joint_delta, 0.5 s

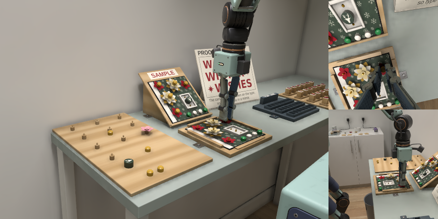R joints 35 51 -2 84 2 45 -33, 491 -337 46, 0 0 -100, -7 -100 0, 13. Torso joints 372. Base. Camera 1 422 363, 66 -67 -34, -70 -71 4

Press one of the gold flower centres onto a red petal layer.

R500509500497500496500487
